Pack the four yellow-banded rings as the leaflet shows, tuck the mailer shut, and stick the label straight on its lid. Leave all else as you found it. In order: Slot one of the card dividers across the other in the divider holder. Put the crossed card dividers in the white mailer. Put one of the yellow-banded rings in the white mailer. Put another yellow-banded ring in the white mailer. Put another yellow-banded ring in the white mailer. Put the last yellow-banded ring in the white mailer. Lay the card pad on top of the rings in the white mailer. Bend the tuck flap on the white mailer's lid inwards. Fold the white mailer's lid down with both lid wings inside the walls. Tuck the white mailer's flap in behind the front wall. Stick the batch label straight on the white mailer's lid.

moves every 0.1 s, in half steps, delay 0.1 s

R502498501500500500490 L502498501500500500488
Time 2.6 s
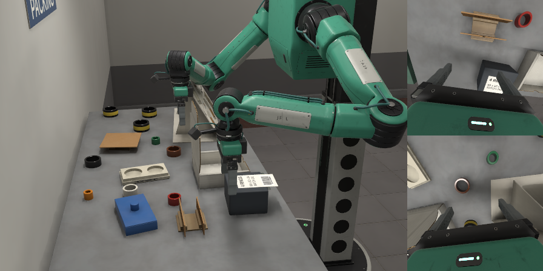C523 R476648634500600500490500600110e507629714 L514648508501600500490500599110e605600495

R502498494e491492495 L495500503500510500500
R503496481500500503474e480480493 L483502504500526500473
R504488474499500507500e471470494 L468504504499544502500
R506478474498500512480e469464497 L458508506499558502481
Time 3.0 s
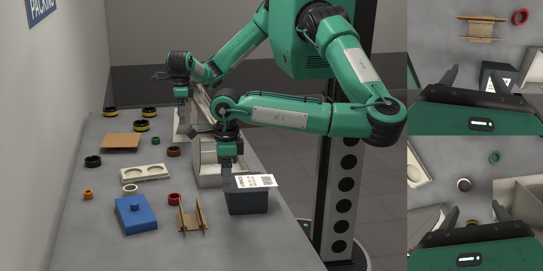C523 R476648631499600500490499600080e505627714 L511648509501600500502500600079e603599494

R509456484497500516500e461454503 L452510507500564500500
R508434494497500521480e451438511 L451508508500566500490
R507412501497502521500e440416515 L451508508499566502500
R503394508497506519484e435394515 L452508507499566502500
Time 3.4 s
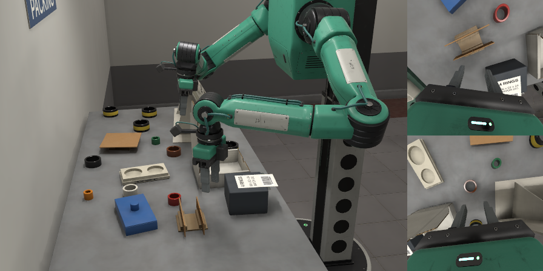C523 R477634628483599499491500600040e493612715 L499651510501600500553500585050e590599493

R497386519497510516500e435374521 L453510509502568501500
R491384532500512513487e440354530 L451510508500568503500
R483390551501516508500e453342549 L451510508499566502500
R476398569500518506500e471338568 L452510507499566502500
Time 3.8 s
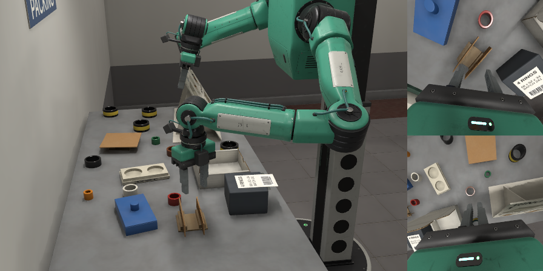C523 R476613632474596500498500600012e483591720 L490654511500600500584500554050e583602495

R473414590499518502500e495346595 L457508508499560502500
R473434606500520500500e517358609 L465504507499548502500e475508508
R472456618500520497500e534400614 L479502506499532502500e474508509
R472476626500522497500e546456613
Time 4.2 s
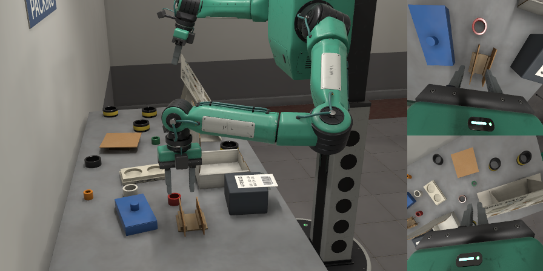C523 R470597651472596503512500599012e482558739 L481656512500600500599500517050e574605497

R472490628498522499500e552496608 L500498503
R472494628500522500500e558502602 L502496501500500500500
R473494630500522500500
R473494630500522500500
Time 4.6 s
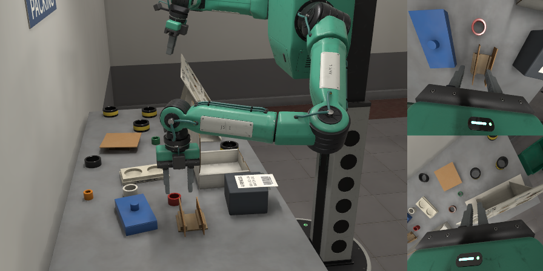C523 R464595679473596507528501596012e493553763 L481656512500600500599500514050e572605498

R472492628502524501500 L502496501
R473492627503524500500
R474494625501522498500e567498563
R474494623500522500500
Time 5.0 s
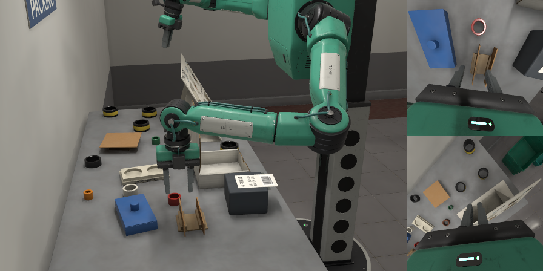C523 R458594706475596512544500590012e508554781 L481656512500600500599500514050e572605498

R477494610502520501500
R482494592502516501500
R488496561500510500500
R496498526
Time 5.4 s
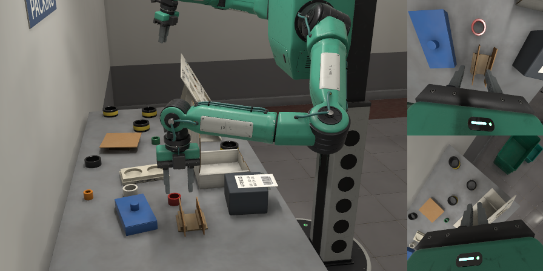C523 R453593728477596515555500583012e521555792 L481656512500600500599500514050e572605498

hold
R501498498
hold
hold
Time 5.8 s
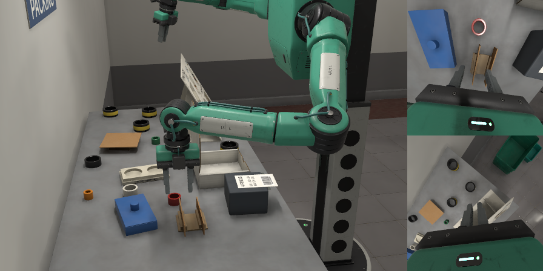C523 R453593729477596515556500583012e523555793 L481656512500600500599500514050e572605498

hold
R504496501 L504496501
hold
hold
hold
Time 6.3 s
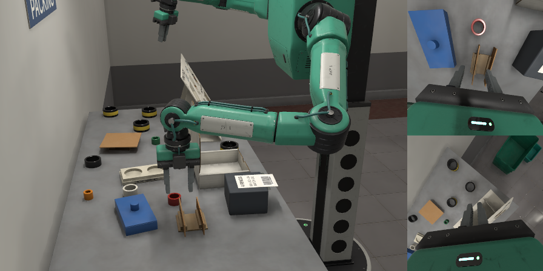C523 R453592730477596515556500583012e523555793 L481656512500600500599500514050e572605498

L506520502500498500474
L507542504
L506554502502498501500
L503554500
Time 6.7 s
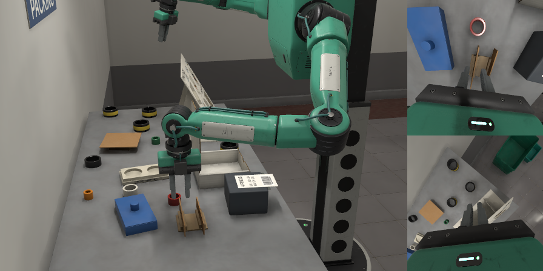C523 R453592730477596515556500583012e523555793 L482662513500600500599500515024e573606498

L502548501
L502536501
L502522501
L500514500
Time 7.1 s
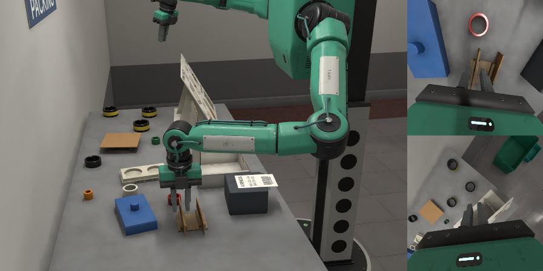C523 R453592730477596515556500583012e523555793 L482672513500600500599500515024e574610501

hold
hold
L503496500500500500476
hold
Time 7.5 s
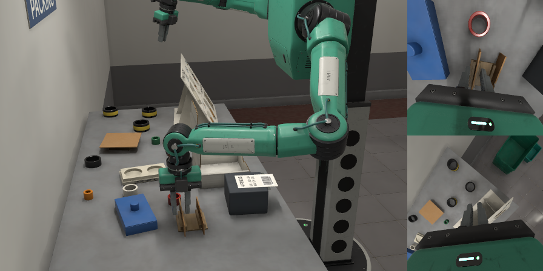C523 R453592730477596515556500583012e523555793 L482673513500600500599500515024e574611501

hold
hold
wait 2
L502488501
L502474501
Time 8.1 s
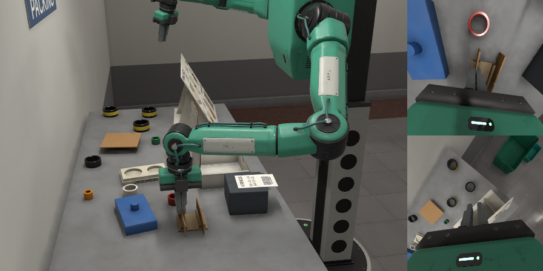C523 R453592730477596515556500583012e523555793 L482673513500600500599500515002e574610501

L501458498
L501450498499496502500
L503460500500476500500
L504476501500454500500
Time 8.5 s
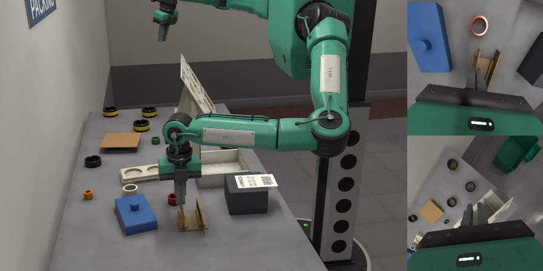C523 R453592730477596515556500583012e523555793 L482663512499600500597501522002e574607499

L504486501501442498500
L507488498501440498500
L510490498500440500500
L513494498500440500500
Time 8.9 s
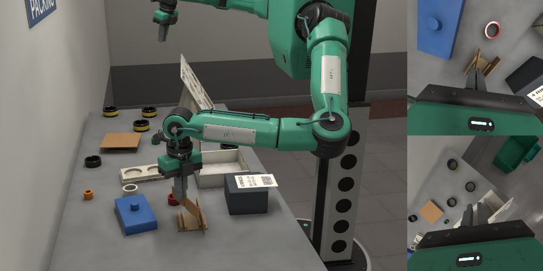C523 R453592730477596515556500583012e523555793 L482661512500600500582500557002e574609500

L514498496500440500500
L517500496500440500500
L518500494500440500500e514520512
L518500494500440500500
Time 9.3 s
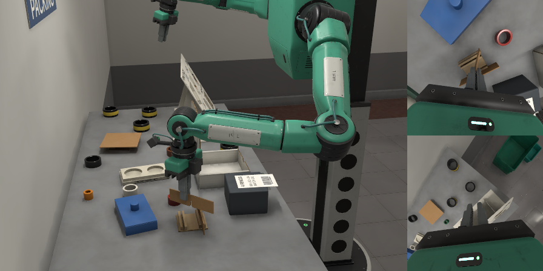C523 R453592730477596515556500583012e523555793 L485661511500600500549500587002e577611501

L518502494500440500500
L518502494500440500500
L518502494500440500500
L517500496500444500500
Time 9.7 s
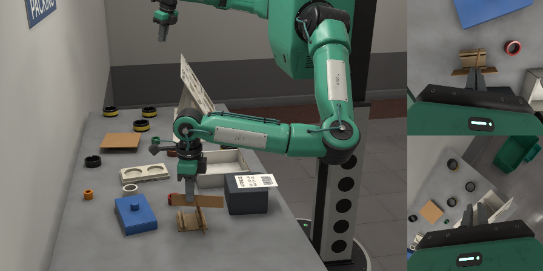C523 R453592730477596515556500583012e523555793 L489662510500600500507500600002e580615503

L510500498500464500500
hold
hold
hold
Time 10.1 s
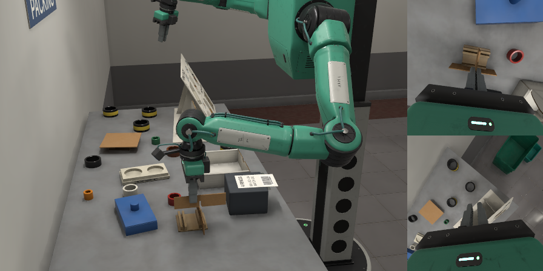C523 R453592730477596515556500583012e523555793 L490662509500600500485500599002e582617504

L503498497
L501502496
L500508497
L500516500
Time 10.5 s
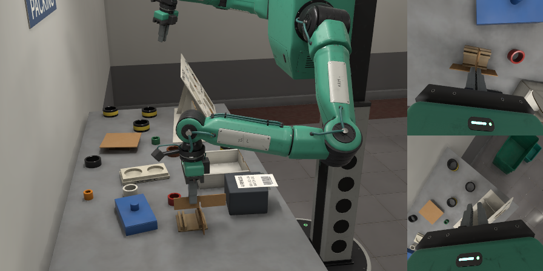C523 R453592730477596515556500583012e523555793 L490663509500600500485500599002e582617505

L502520501
L503522500
L503520500
L502516501
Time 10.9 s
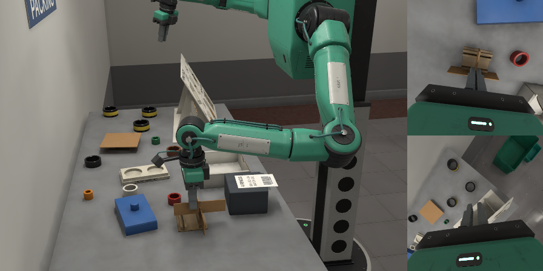C523 R453592730477596515556500583012e523555793 L490668508500600500485500599002e582619505

L502510501
L502504501500500500520
hold
hold
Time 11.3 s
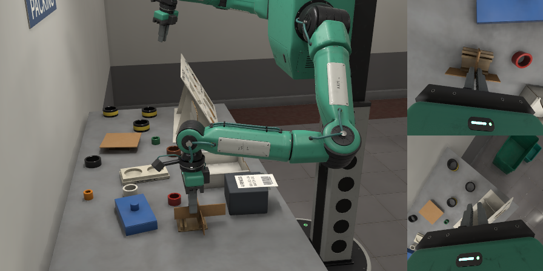C523 R453592730477596515556500583012e523555793 L490669509500600500485500599017e582619506

hold
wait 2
L503482500
L501466498499504502500
L501468498499524502500
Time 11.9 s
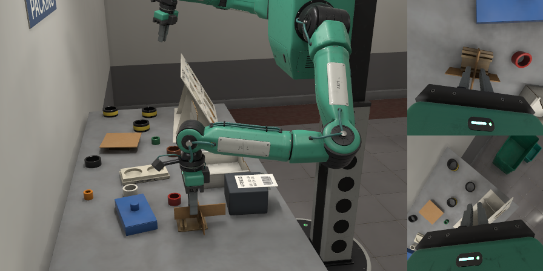C523 R453592730477596515556500583012e523555793 L490668509500600500485500599022e582619506

L503478500500548500500
L503484503500558500500
L503484503500560500500
L505488504500560500500
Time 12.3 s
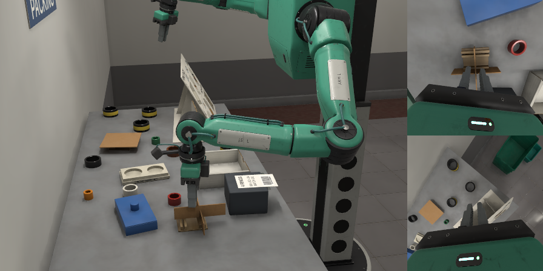C523 R453592730477596515556500583012e523555793 L490663508500600499514501599022e583614502

L506490505500560500500
L508494509500560500500
L508496512500560500500
L508498512500560500500
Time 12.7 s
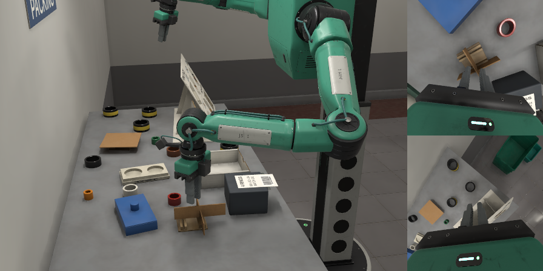C523 R453592730477596515556500583012e523555793 L491661510500600500556501583022e583609499

L508498512500560500500
L510498513500560500500
L512500513500560500500
L510500513500560500500
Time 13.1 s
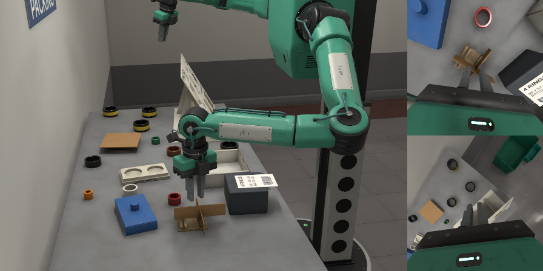C523 R453592730477596515556500583012e523555793 L492661512500600500586500551022e584605496

L510502513500556500500
L506506508500534500500
L505514504500512500500
L502528501e499522510
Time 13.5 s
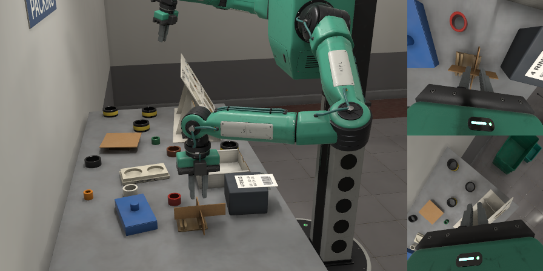C523 R453592730477596515556500583012e523555793 L494662515500600500599500516022e584602495

L501538498
L501540498
R503498500 L502532501
L502524501
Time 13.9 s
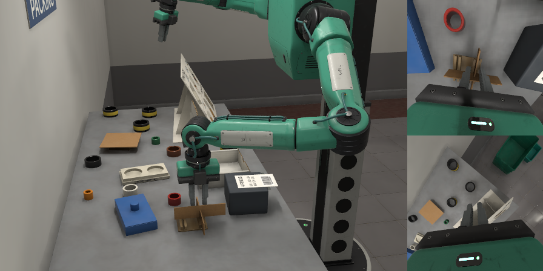C523 R453592730477596515556500583012e523555793 L494670514500600500599500515022e584606496

L502514501499500502478
hold
L502500501
hold
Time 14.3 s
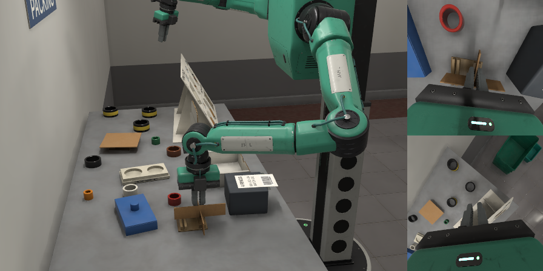C523 R453592729477596515556500583012e523555793 L494673515500600500599500515002e585607497

hold
hold
L500492500
L500484500
L500476500
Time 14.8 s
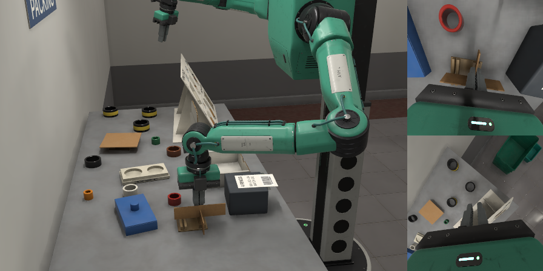C523 R453593729477596515556500583012e523555793 L494673515500600500599500515002e584607497

L500470500502500501500
L500460500
L499448502500502500500
L483426514500516500500
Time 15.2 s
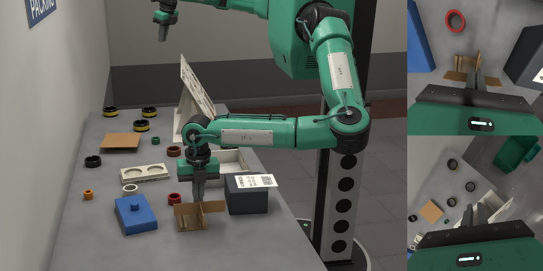C523 R453593729477596515556500583012e523555793 L494666515500600500599500514002e585605496

L464406527500532500500
L452396535500540500500
L450394537500540500500
L452394535500540500500
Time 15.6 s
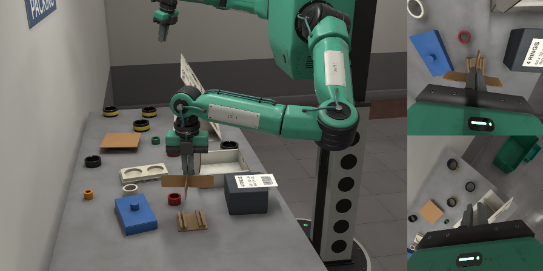C523 R453593729477596515556500583012e523555793 L485646520500600500600500492002e576602495

L455398535500540500500e423460500
L461414530500534500500e436440492
L472432521499526502500e451444492
L485462511500514500500e473470498
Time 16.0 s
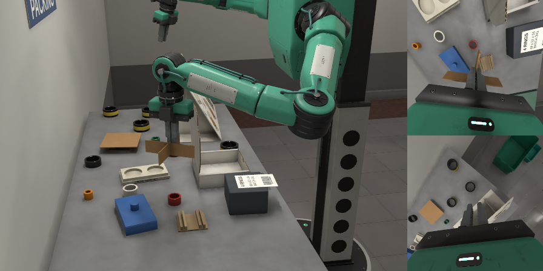C523 R453593730477596515556500583012e523555793 L475626528500600500593500463002e560591495

hold
L502498501
hold
B500500501
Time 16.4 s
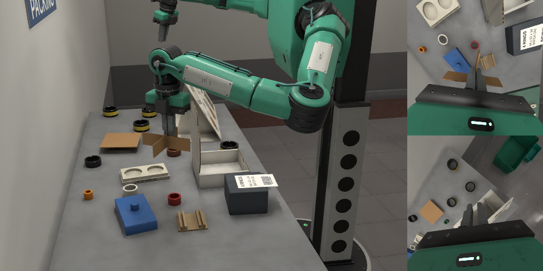C523 R453592729477596515556500583012e523555793 L474624528500600500592500462002e559590495

B497497508
B492492520
B487486535
B483480549
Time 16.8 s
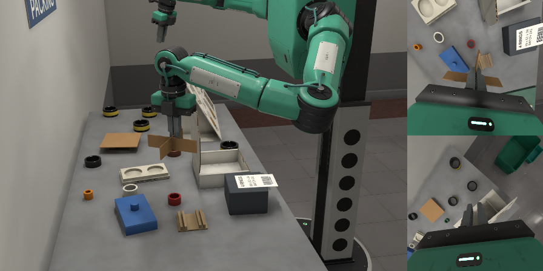C523 R451593725477596514552500585012e521555792 L481624525500600501594500466002e564590496

B479475560
B476472567
B475471572
B475470574
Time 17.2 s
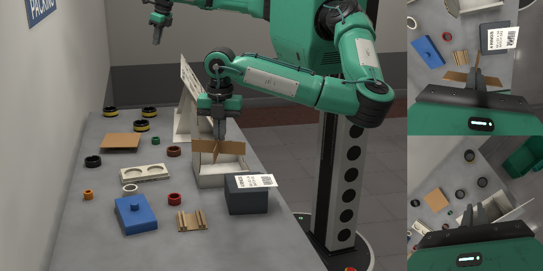C523 R448592709474596510536500593012e505555788 L513624518500600500599500483002e597590502

B475471573
B476473568
B479476559
B483480548
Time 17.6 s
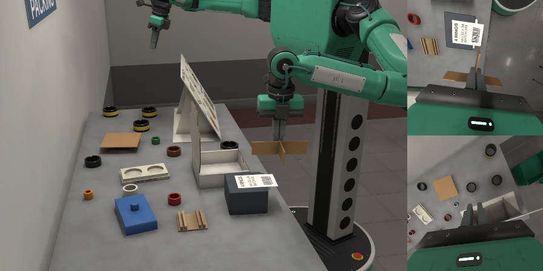C523 R447592690473596504516500599012e486555778 L551624516500600500600500504002e637590519

B488486535
B493493520
hold
hold
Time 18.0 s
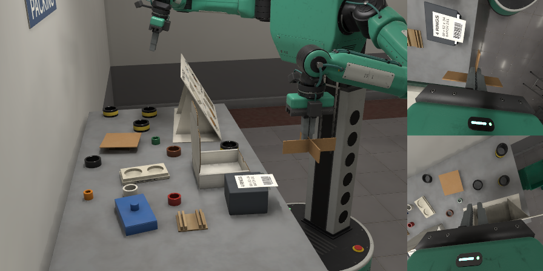C523 R447593682473596502507500600012e477555771 L566624518500600500599500513002e655590530

hold
hold
L503496503
hold
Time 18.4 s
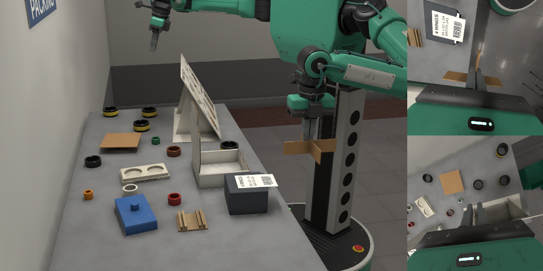C523 R447593681473596502507500600012e477555771 L566624517500600500599500513002e656590530

hold
hold
E494500
E472499
E440498
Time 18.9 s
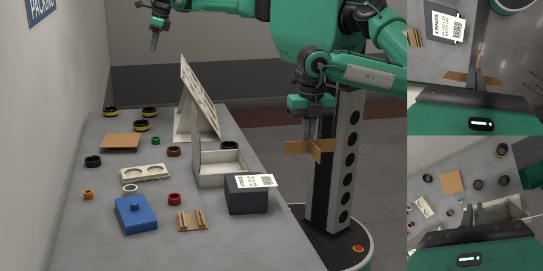C523 R447593681473596502507500600012e477555771 L566624517500600500599500513002e656590530

E406498
E380497
E368497
E372497
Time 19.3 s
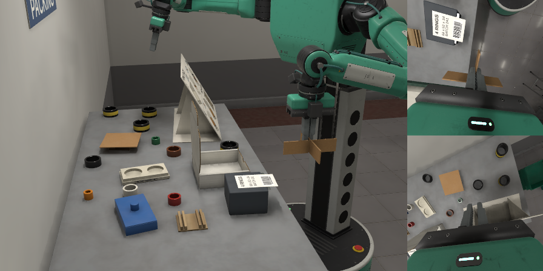C523 R448592681473596502507500600012e477555771 L566624517500600500599500513002e656590530

E393497
E427498
hold
hold
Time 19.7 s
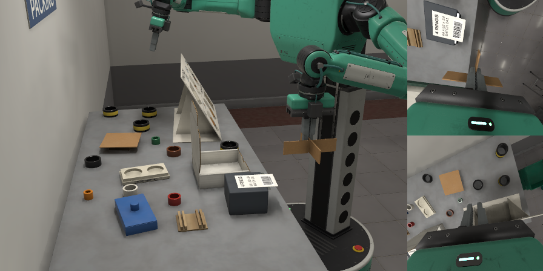C523 R447593681473596502507500600012e477555771 L566624517500600500599500513002e656590530

hold
hold
hold
hold
R501502503500498500500 L501500504
